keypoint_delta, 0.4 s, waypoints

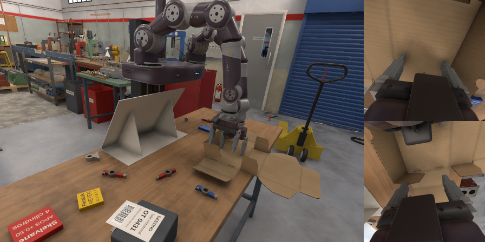R 198 373 718, -2 100 1, 85 2 -53, 90. L 278 448 824, 0 100 0, -83 0 56, 94. Base. Camera 463, 3 36 93, 100 -7 0

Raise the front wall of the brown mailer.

R509510495536503476469499519 L499510503496501502503501496 B500501500
